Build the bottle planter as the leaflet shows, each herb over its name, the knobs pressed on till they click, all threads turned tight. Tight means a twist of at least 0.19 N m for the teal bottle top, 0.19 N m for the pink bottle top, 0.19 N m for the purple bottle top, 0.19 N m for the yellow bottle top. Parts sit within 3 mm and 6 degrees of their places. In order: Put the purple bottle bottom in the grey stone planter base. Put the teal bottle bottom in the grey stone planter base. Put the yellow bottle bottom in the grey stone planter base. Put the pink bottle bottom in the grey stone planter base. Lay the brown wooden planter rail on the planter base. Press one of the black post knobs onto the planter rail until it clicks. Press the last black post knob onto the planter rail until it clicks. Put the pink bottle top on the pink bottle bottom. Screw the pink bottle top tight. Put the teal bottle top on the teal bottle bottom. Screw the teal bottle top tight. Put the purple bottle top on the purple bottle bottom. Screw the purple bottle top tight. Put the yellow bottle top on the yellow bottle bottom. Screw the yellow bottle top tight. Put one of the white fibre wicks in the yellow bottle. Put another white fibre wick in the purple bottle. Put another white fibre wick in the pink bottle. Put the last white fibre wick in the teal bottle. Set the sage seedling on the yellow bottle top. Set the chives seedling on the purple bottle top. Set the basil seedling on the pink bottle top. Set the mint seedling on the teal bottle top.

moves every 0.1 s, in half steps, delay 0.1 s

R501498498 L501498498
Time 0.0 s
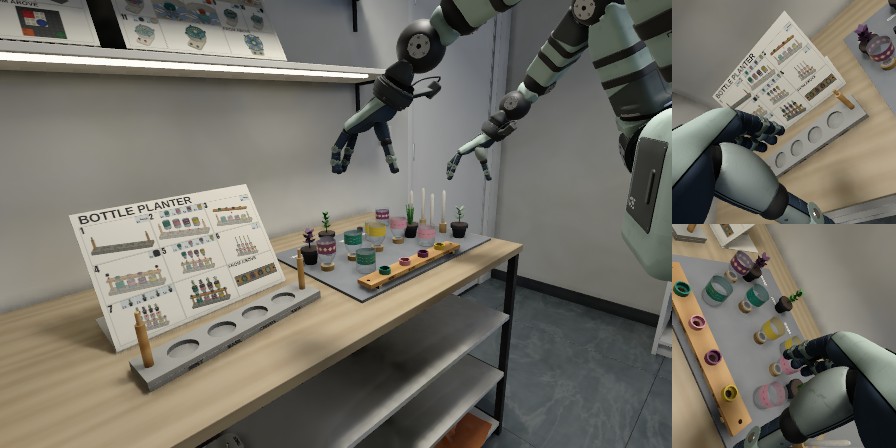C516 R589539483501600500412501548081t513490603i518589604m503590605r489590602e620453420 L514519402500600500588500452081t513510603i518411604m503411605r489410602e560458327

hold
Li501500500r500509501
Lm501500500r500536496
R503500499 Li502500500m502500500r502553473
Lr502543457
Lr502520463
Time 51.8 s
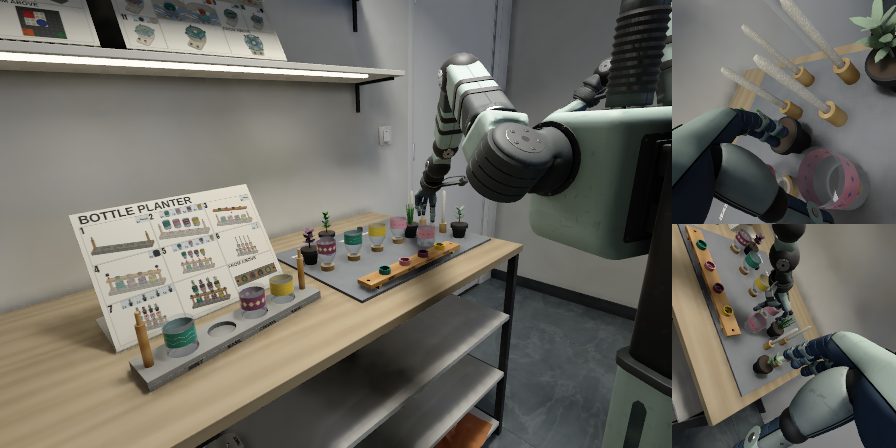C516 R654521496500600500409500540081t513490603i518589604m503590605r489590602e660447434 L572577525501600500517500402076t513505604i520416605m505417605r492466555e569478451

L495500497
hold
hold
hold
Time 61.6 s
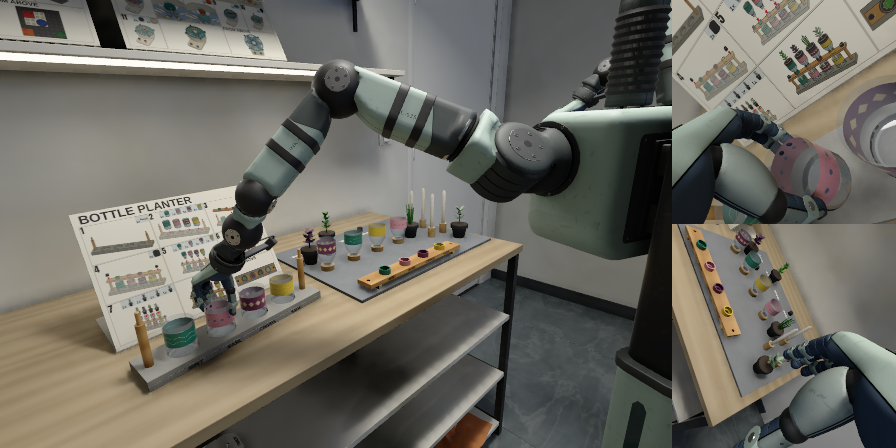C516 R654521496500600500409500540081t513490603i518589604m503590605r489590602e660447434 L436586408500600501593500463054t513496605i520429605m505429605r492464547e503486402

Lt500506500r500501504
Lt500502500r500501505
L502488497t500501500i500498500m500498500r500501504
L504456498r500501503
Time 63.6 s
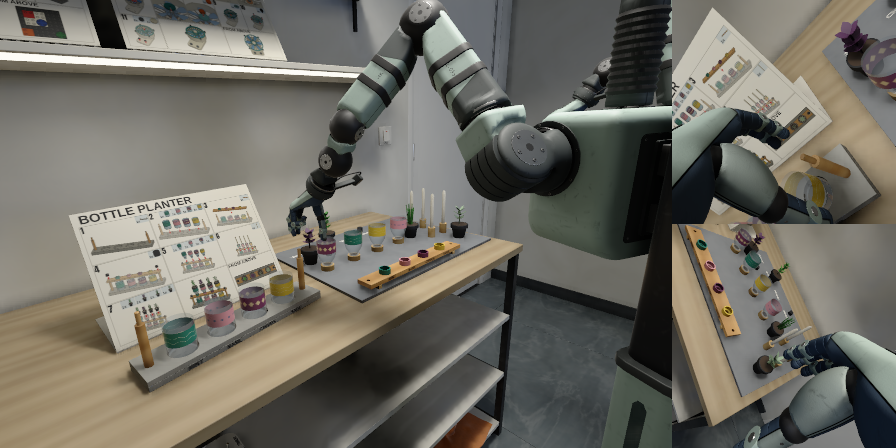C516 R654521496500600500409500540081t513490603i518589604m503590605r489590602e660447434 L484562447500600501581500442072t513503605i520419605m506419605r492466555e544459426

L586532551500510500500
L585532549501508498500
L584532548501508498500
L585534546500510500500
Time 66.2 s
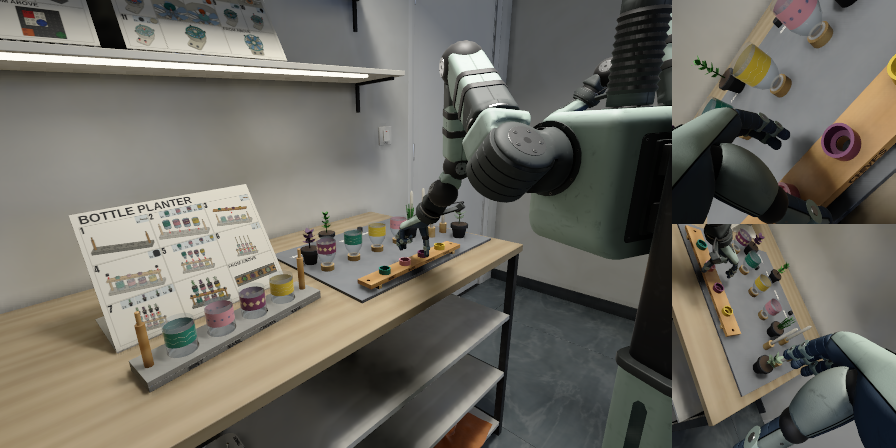C516 R654522496500600500409500541081t513490603i518589604m503590605r489590602e660447434 L552589480501600500564499424067t513501605i520421605m505421605r492466555e569473447

L501530498t500496500i500505500m500505500e478532521
L499524497t500496500i500505500m500505500e482528516
L499518497t500496500i500505500m500505500e489520512
L499512497t500496500i500505500m500505500
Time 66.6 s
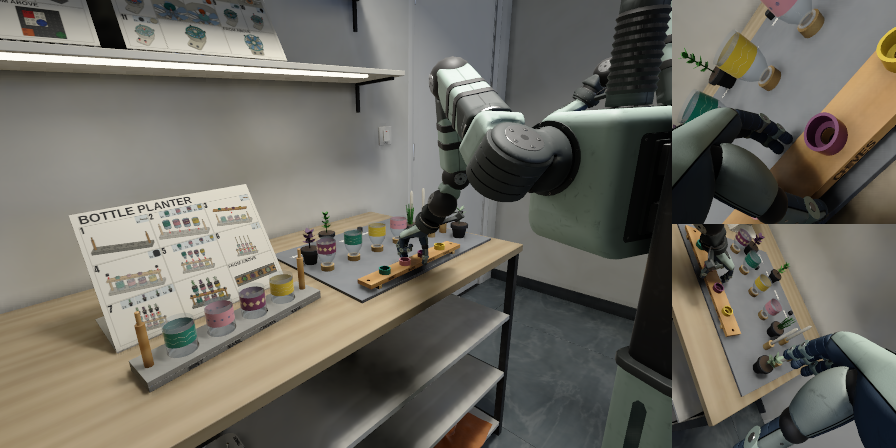C516 R654522496500600500409500540081t513490603i518589604m503590605r489590602e660447434 L552596480501600500565499424056t513496605i520428605m505427605r492466555e564480452

L501504498502502501500t500496500i500505500m500505500
Lt500496500i500505500m500505500
L499500497500500500500t500496500i500505500m500505500
Lt500494500i500503500m500503500
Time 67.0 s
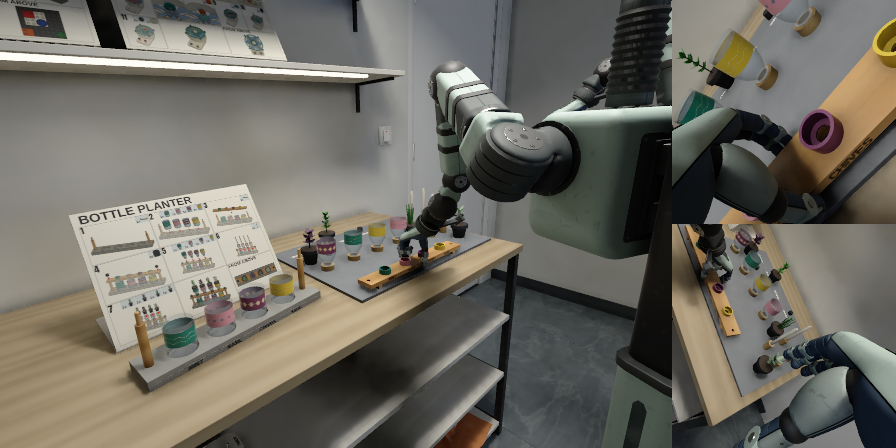C516 R654522496500600500409500540081t513490603i518589604m503590605r489590602e660447434 L552597481500600500564500423048t513493605i520433605m505433605r492466555e564481453

Lt501481498i499508499m500508498r500500498
Lt502468493i498514498m499514496
Lt502465491i498516497m499516495r500500497
Lt503465490i499519496m499518494
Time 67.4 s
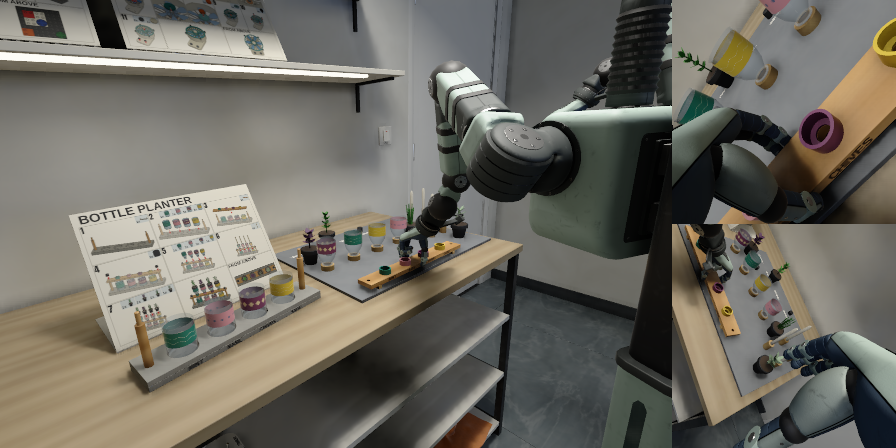C516 R654522496500600500409500540081t513490603i518589604m503590605r489590602e660447434 L552597480500600500564500423044t513490605i520433605m505433605r492466554e564481453

Li499519496r500500498
Lr500500498
L499496497r500500498
L501488498
L501478498r500500498
L499466497
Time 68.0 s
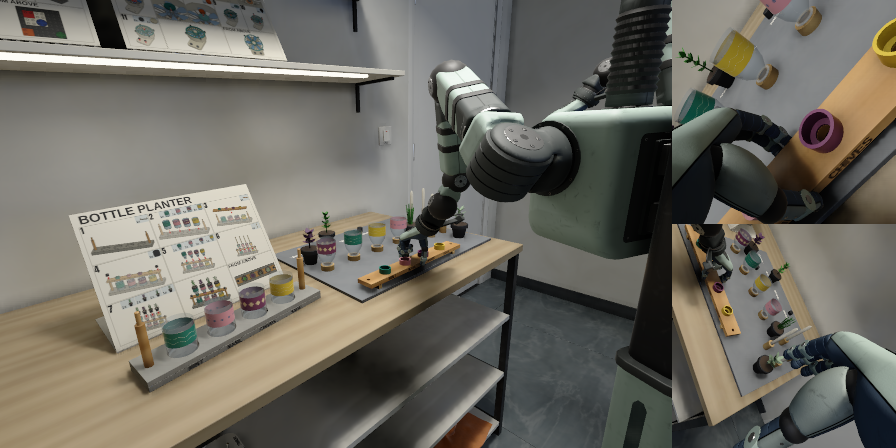C516 R654522496500600500409500540081t513490603i518589604m503590605r489590602e660447434 L552596480500600500564500423044t513490605i520434605m505434605r492466550e564481452

L499458497
L499470497t502465490r500499498
hold
hold
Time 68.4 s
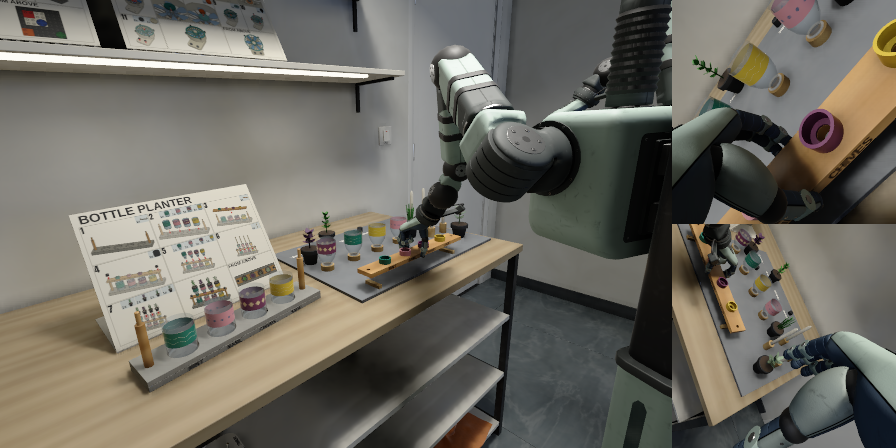C516 R654521496500600500409500540081t513490603i518589604m503590605r489590602e660447434 L552589480500600500564500423044t513490605i520434605m505434605r492466548e564474448

hold
Lr499499500
Lr500502504
hold
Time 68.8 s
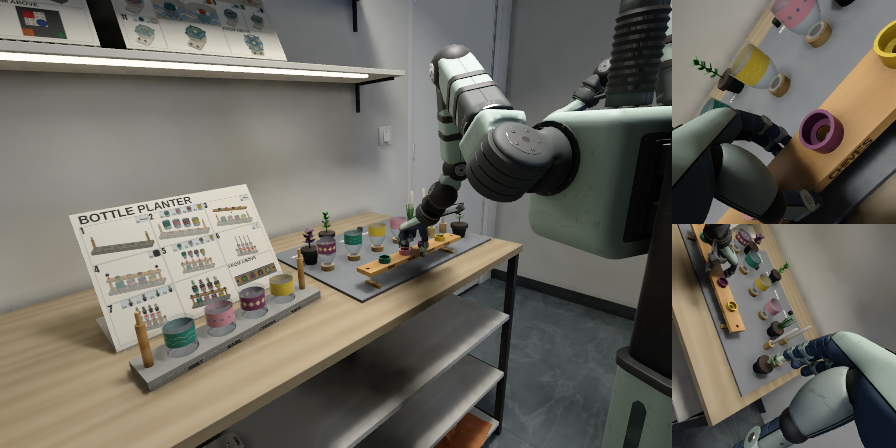C516 R654522497500600500409500540081t513490603i518589604m503590605r489590602e660447434 L552589480500600500564500423044t512490605i520434605m505434605r492465547e564474448

hold
Lr500503503
hold
Lr500503502
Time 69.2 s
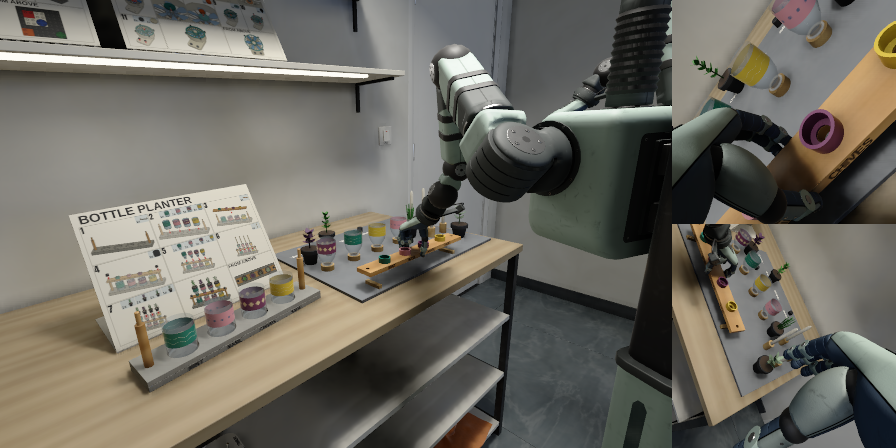C516 R654522496500600500409500540081t513490603i518589604m503590605r489590602e660447434 L552589480500600500564500423044t512490605i520434605m505434605r492469553e564474448

Lr500503503
hold
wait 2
L493466495
L483436493
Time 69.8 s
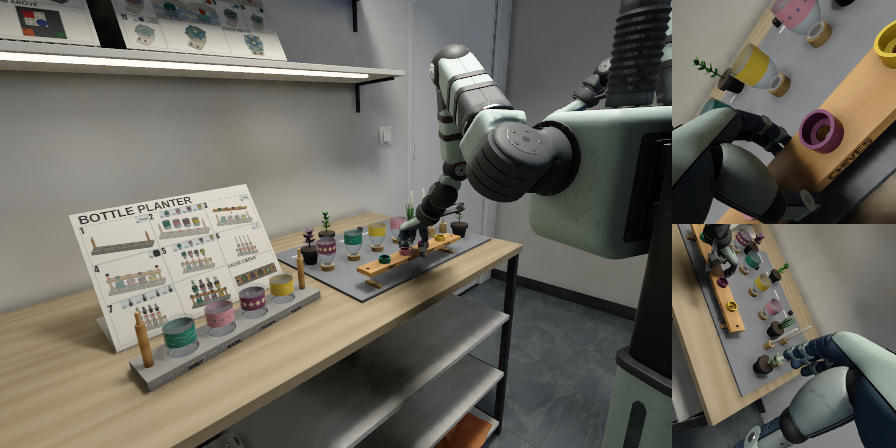C516 R654522497500600500409500540081t513490603i518589604m503590605r489590602e660447434 L551587480500600500564500423044t512490605i520434605m505434605r492472556e563472446

L462426484501498498500
L439432475501496498500
L419444469500496500500
L407456463500496500500
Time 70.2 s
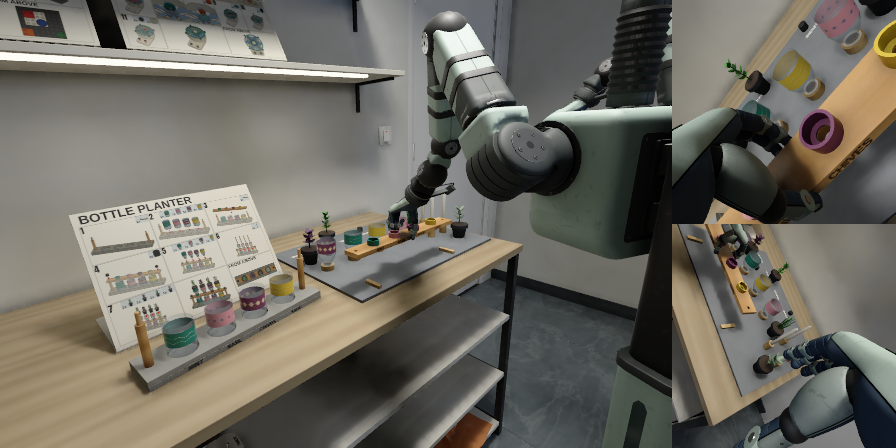C516 R654521496500600500409500540081t513490603i518589604m503590605r489590602e660447434 L542574477501600501565500424044t512490605i520434605m505434605r492472556e556462436

L405466459
L405474455500498500500
L405478452500496500500
L406482450500496500500
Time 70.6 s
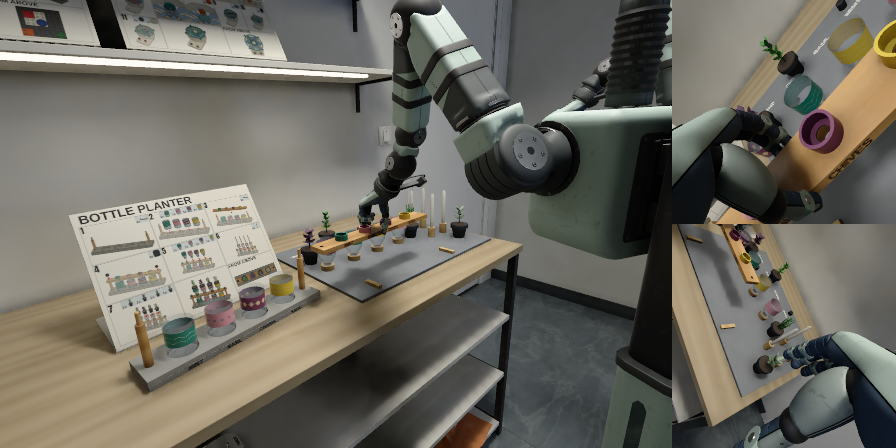C516 R654522496500600500409500540081t513490603i518589604m503590605r489590602e660447434 L521567468501600501567500426044t512490605i520434605m505434605r492472556e538458419

L407486448499496502500
L407488448
L408490450500496500500e473508440
L409492445e496498471
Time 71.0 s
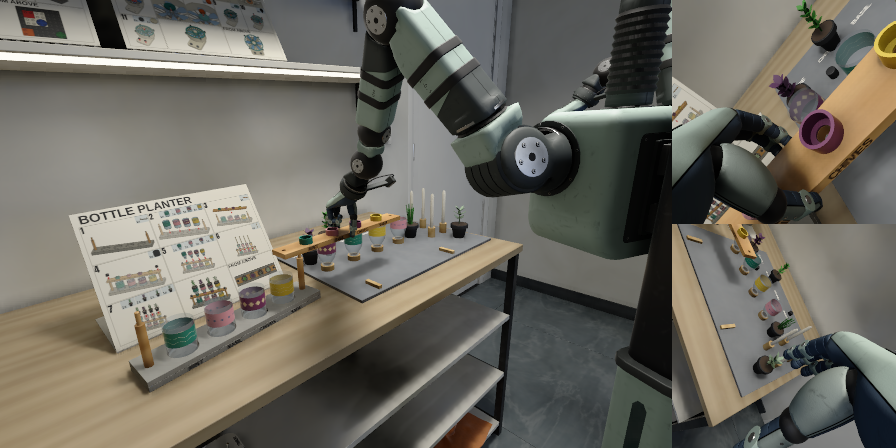C516 R654521496500600500409500540081t513490603i518589604m503590605r489590602e660447434 L497565456501600501570500428044t512490605i520434605m505434605r492472556e524460397

L410492443501496503500e506494495
L410490443e506498509
L410494441500496500500e499504519
L412494440500496500500e490512525
